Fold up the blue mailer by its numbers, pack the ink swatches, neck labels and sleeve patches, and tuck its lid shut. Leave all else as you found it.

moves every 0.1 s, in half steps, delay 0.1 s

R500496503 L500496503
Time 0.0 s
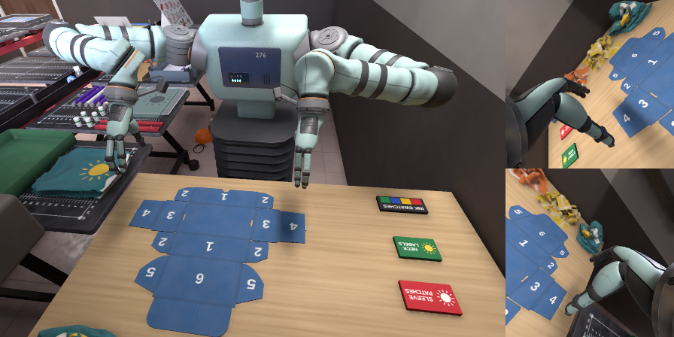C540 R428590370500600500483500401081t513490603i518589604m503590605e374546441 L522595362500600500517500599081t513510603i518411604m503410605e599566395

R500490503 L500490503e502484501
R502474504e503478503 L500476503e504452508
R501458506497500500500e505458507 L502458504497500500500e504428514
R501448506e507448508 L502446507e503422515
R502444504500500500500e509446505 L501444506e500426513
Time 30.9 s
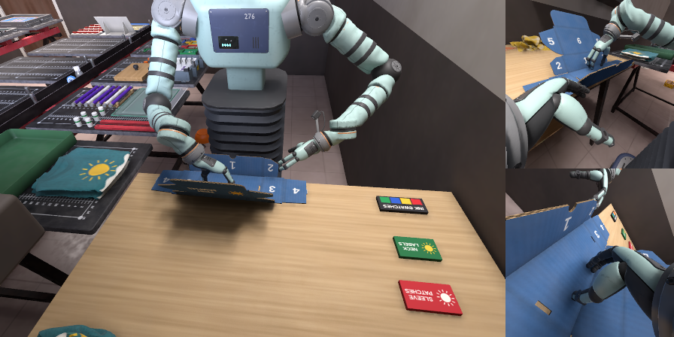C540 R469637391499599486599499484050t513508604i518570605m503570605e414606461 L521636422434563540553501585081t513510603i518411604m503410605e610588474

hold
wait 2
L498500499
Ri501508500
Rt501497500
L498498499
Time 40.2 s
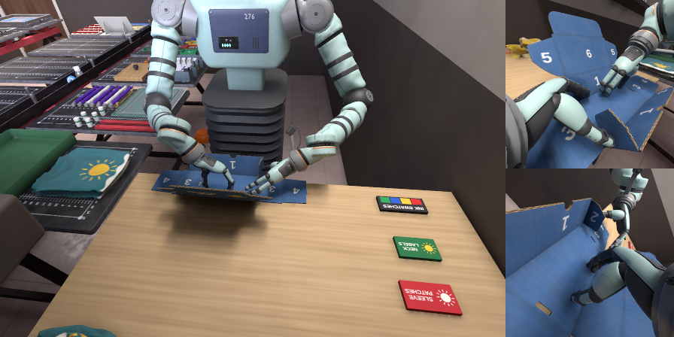C540 R469637391499599486599499484053t513506605i518572606m503570605e414606461 L499632395431562538548500588081t513511603i518412605m503411605e584604456

R499516502496498502500t499507499i501498500 L554492500500512500500
R499516502490498502500t499508499 L556496488502506501500
R497516503490500502500 L550498479505496507500
R497514503489500504500i501498501 L537500473509488515500
R496514502489500504500 L512508469511484519500
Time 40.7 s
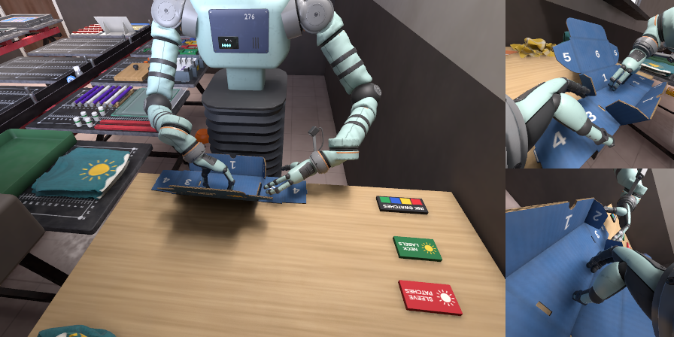C540 R469637391499598480599498484049t511510604i518571605m503570605e414607463 L513631392430558542551500586081t513511603i518412605m503410605e590601457

R496514502492500504500t501503500i501498501 L492516468511482522500
Rt501501500 L487514474509484518500
Rt501499500i501498500 L491510482507488511500
R496514499501500506500t502498501 L495504491503494505500
Rt502497501
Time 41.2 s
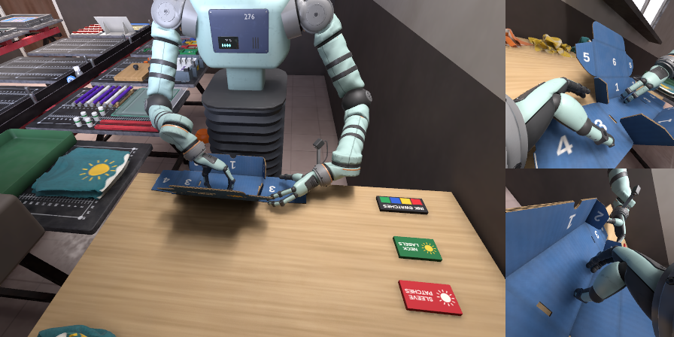C540 R469637391499597474599497485045t512513604i518571606m503570605e413609466 L512634386417543536540500592081t513511603i518412605m503410605e584605458

Rt502496501 L497498500500498500500
hold
Rt502495500 L497498500500500500500
Rt502494500
Ri500499500
Rt502493500 Lt500503499i500495498m500498499
Lt500509496i500488494m500493497
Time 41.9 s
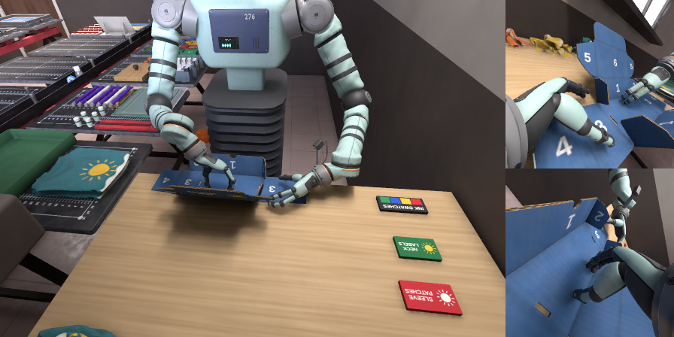C540 R470637391498597474599498485046t512511604i518570605m503570605e413609465 L512634385417543535539500592081t513511603i518412605m503410605e583605458

Rt502493500i500500501 Lt500516491i500482489m500487492
Rt502493500 Lt499516489i500483488m500484489
Rt502494500 Lt499512490i500487489
Ri501500500 Lt500506494i500491492m500491493
Lt501503497i500497496
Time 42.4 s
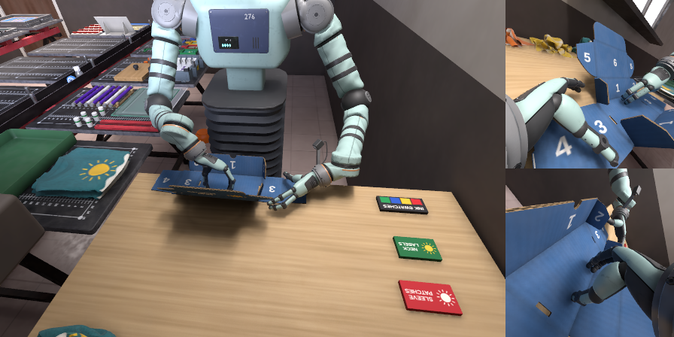C540 R470637391498597474599498485052t513506604i517570606m503570605e413609466 L511634386417543535539500592081t512529592i518393594m503394595e583605458

Rt502497500
R494514501t502498500 L494500501
L472504506
L448508510
Rt502499500i501500501 L450506511500500500500
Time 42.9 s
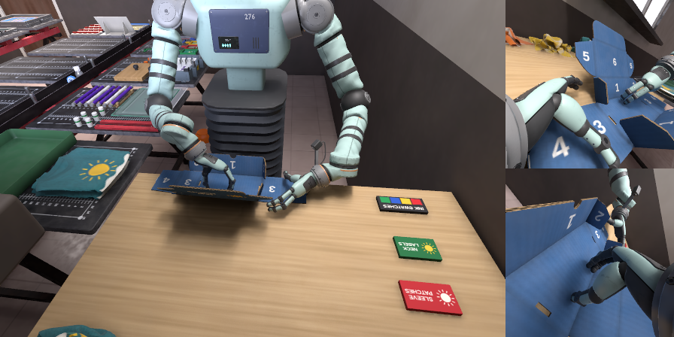C540 R470637391498597474599498485052t513506604i518570605m503570605e413609466 L509635386417542535539500592081t513531589i518390590m503389591e582606458

Rt502500500 L462500513
L481492521
Rt501500501 L497490529499500502500
L499496533488494506500
L496500530480486509500
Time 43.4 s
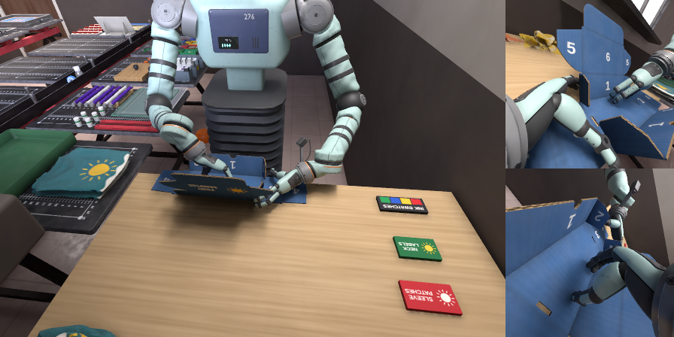C540 R469637391498597474599498485052t513507604i518571605m503570605e413609466 L501635391416542535539500592081t513531589i518389589m503389591e580608461

Rt501501500 L492500519485480506500
L488500511494478501500i500501502
L488498506500480500500
L489498504502482501500t500497502m500503502e490510528
Rt501501500 L493498502499488502500t500492506i500502501m500509507
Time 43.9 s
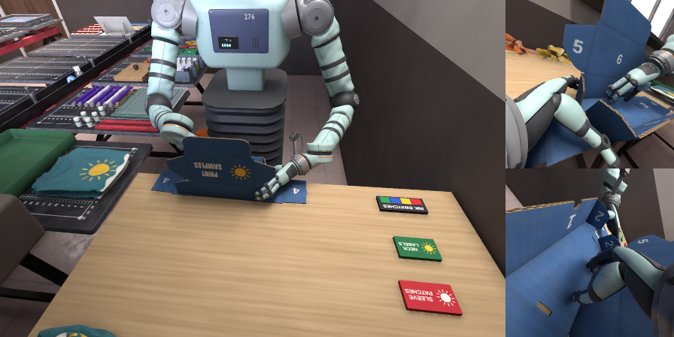C540 R469637391498597474599498485051t513507605i518571606m503570605e413609466 L499635395411542516522511597081t513531589i517388589m503389591e579613473

L497498497t500489509m500512509
Rt501502500 L498498496t500490508
L498500496t500497503i501504502m500500498
L495500496t500501498i500505504m500500498
L495500496t500497500i500507505m500502499
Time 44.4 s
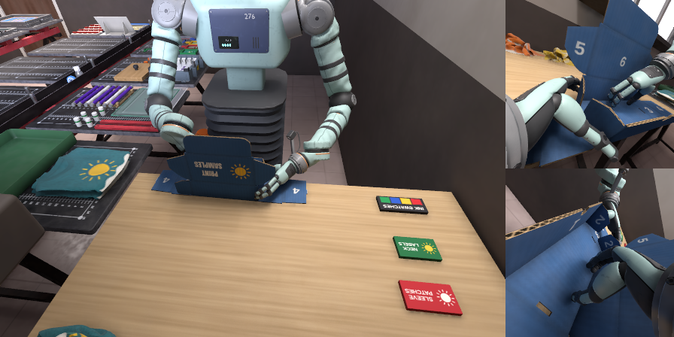C540 R469637391498597474599498485051t513507605i518571606m503570605e413608466 L499635395410542511517512598081t513524596i517391590m503396597e578614476

Rt501503500 L498500496t499495502m500503501
L500498497t500492504i500508504m500505502
Ri501499500 L498498496i500507504m500504502
hold
Rt502503500 Lt500494503m500503502
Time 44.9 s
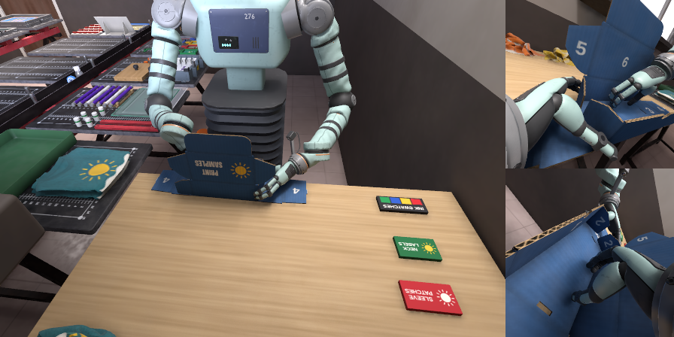C540 R469637391498597474599498485051t513507605i518571605m503570605e413608466 L499635394410542511517512598081t513522596i517397594m503399597e577614475

Lt499495503
Rt502504500 Lt499495503i500504503m500503502
Lt499495502i500505503m500505502
Lt499494503i500506504m500505503
Lt499493503i500506503m500505503
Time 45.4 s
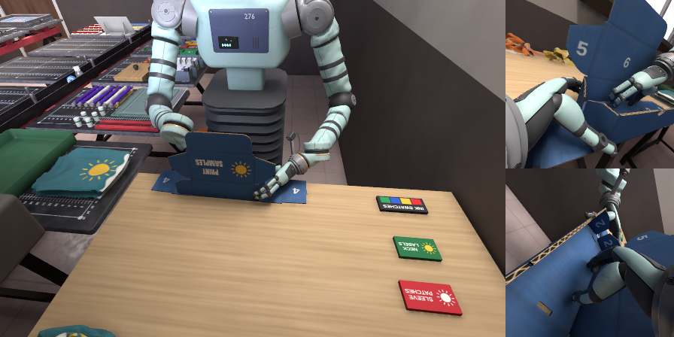C540 R469637391498597474599498485051t513507604i518571605m503570605e413608466 L499635394410542510517512598081t513520598i517399596m503402599e577614475

Rt502504500i501498500 Lt499493503i500505503m500506503
Lt499492503i500506503
Ri501498501 Lm500506502
Rt502505500i501497501 L497500500t499493503i500506503m500507502
R499510502503504512500 Lt499493503
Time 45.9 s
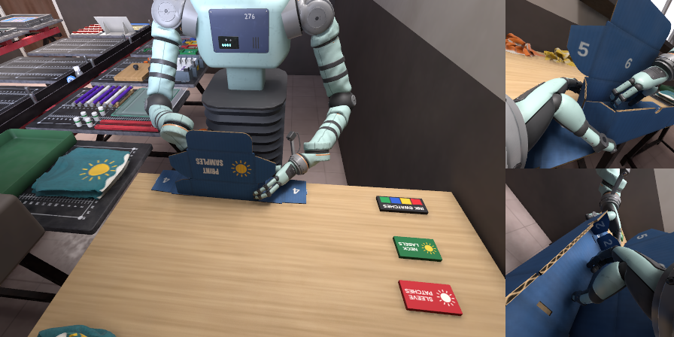C540 R469637391498597474599498485051t513507604i518571605m503570605e413608466 L499635393410541510516512598081t513517599i517401598m503403601e577614475

R502506501506508528500 Li500506503m500507502
R500496500504506527500t500499500
R496486499t499497500
R479460507t499491500i502504500m500506500
R461428520t499487500i500512500m500511500 Lt498491503i500506503m500508503
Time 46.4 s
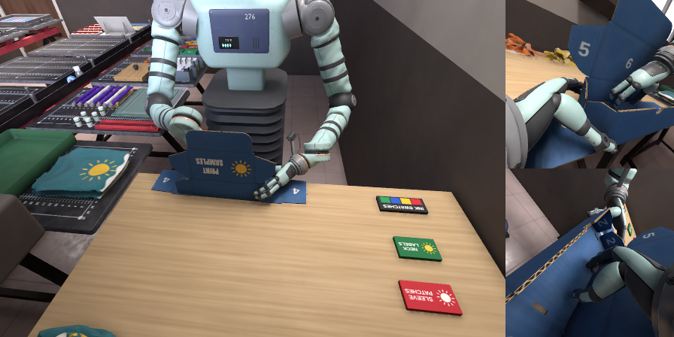C540 R470635391484596477597512481047t514510604i518569606m503570605e415606462 L499635393409541510516512598081t514518599i518402598m504405601e577614475

R451420530503504500500t499484499i499517499m500515500e457484499
R445428530507508495500t500486499i499513499m500514500e455484502
R447452527513516490500t500491499i499508499e456488511
R452480525518522484500e464498520
R457496525519524482500e470504527
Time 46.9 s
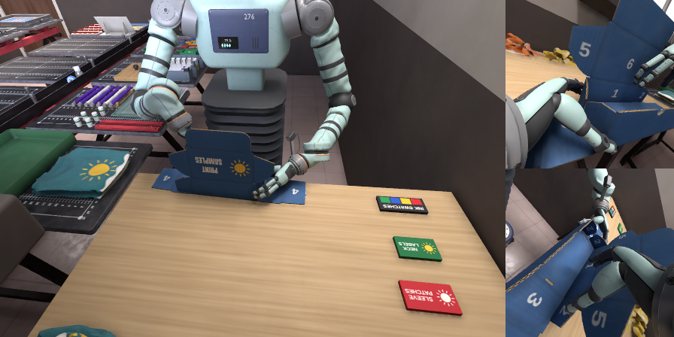C540 R457618398486597483596509475081t513490604i518588605m503589605e403603463 L498635393410542510517512598081t513518599i518402599m504405603e577614475

R458502523521524483500
R458504523521524483500
R460504524521524481500
R463502524521524481500
R463502524521526483500
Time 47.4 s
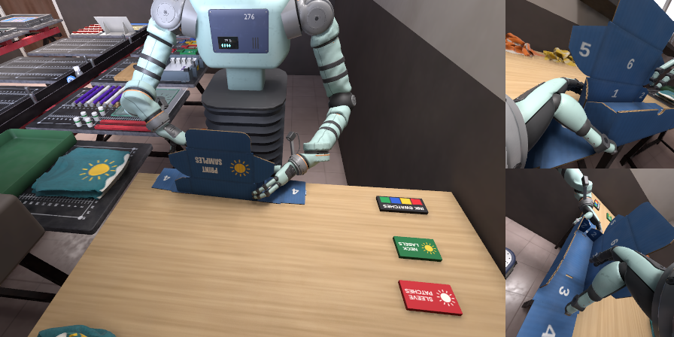C540 R446619404502600504589500454081t513490603i518587605m503590605e394604471 L498635393410542510517512598081t513518599i519403599m504405603e577614475

R463502524521526483500e480504535 Lt500490504i499504502
R463500524519524482500e484506536
R463500524519524482500
R463502524519524482500
R463502524519524482500
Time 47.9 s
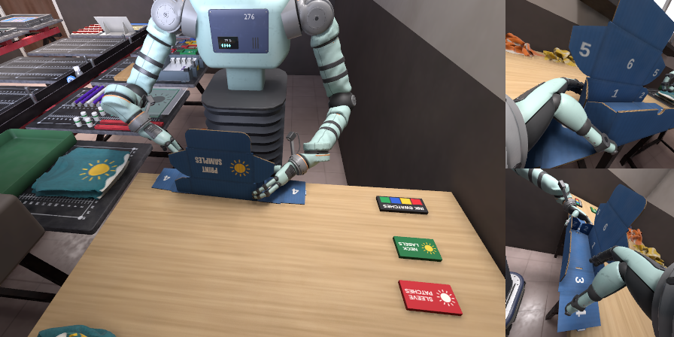C540 R436619411522596520575497434081t513490603i518587605m503590605e388605481 L498635393410542510517512598081t513518599i518402599m504405603e577614475

R464502525519524482500
R476512542517520485500
R493528563513514490500e504518572
R508538573509512492500e520526583
R519540572506512492500e530526583
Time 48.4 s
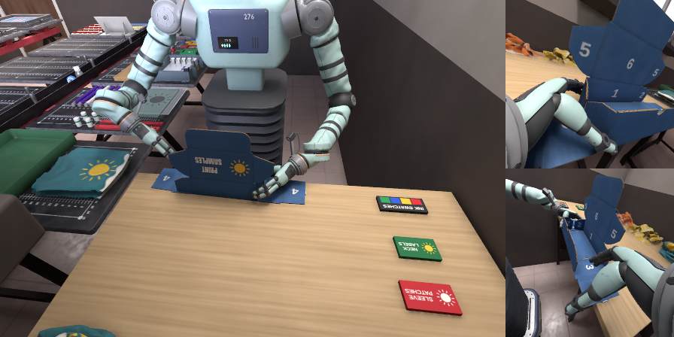C540 R429623422540587529560499420081t513490603i517587605m503590605e385606496 L498635393410542511517512598081t513518599i518402599m504405603e577614475

R526534551506514487500
R526522526508520481500
R524516509510524478500
R523510503512526476500
R524508502512526476500 L500500500
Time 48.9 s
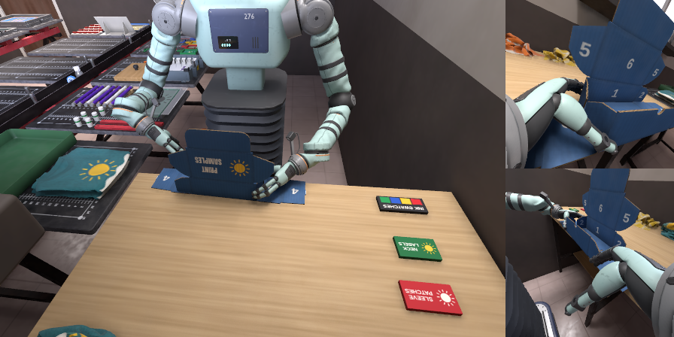C540 R436631433557577527545497411081t513490603i517587605m503590605e394612513 L498635393410542511517512598081t514518600i518402599m504405603e577614475

R524508499510526478500 L500502500
R521506499508522481500
R516502500507516485500e534512515
R508500499505510491500
hold
